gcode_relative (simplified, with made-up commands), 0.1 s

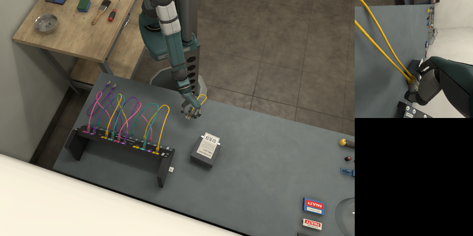R 66 550 929, 50 47 -73, -70 72 -1, 11, tips 18 28 107, 18 64 108, 6 45 63. Base. Camera 218 1001 2090, -8 -37 -93, -95 32 -5

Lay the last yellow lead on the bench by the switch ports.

G91 G1 X8.2 Y5.9 Z-10.5 A0.1 B-0.1 C-0.7 S0.0
